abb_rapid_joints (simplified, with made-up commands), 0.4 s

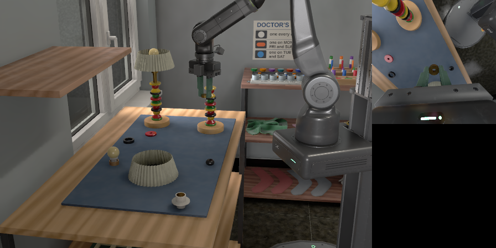R joints 24 23 100 0 56 -63, 396 -222 224, 0 0 -100, -62 79 0, 25. Torso joints 454. Base. Camera 838 1338 699, -22 -91 -34, -97 24 -2
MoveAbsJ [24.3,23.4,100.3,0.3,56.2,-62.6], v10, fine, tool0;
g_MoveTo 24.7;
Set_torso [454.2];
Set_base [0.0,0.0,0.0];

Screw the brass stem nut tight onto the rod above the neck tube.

MoveAbsJ [36.9,23.0,92.7,0.1,64.2,-87.7], v300, fine, tool0;
g_MoveTo 18.8;
Set_base [-0.2,-0.1,0.0];
